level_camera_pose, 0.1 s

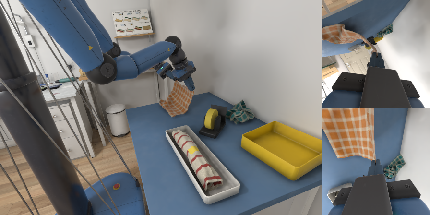R 121 262 762, 36 92 18, 82 -40 41, 2. L 53 265 980, 53 34 -78, 76 -60 25, 2. Base. Camera 397, -4 42 91, 100 10 0
R530566440536592518582460541002 L513566495553534422576440525002 B500500500

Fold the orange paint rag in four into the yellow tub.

R531566441536592518582460541000 L514567495553534422576439525000
